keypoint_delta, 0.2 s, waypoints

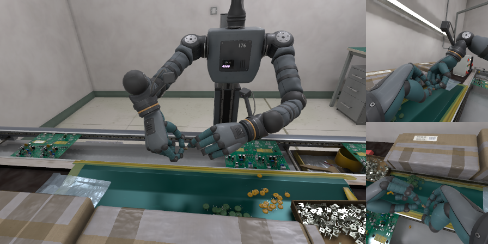R -12 328 420, 61 75 25, -16 43 -89, 0, tips 18 37 106, 19 53 107, 7 45 63, -11 43 56, -22 41 51. L 14 303 410, -84 52 14, 44 51 74, 0, tips 16 -38 122, 17 -55 123, 6 -43 73, -10 -41 65, -21 -39 58. Camera 447, -2 49 87, 100 4 0

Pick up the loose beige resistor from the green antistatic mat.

R500500500501498504500502496t500503498i501496498r500500500l501500501 L493508501499498501499498501t499505502i499494502m500500502r500500501l500500501
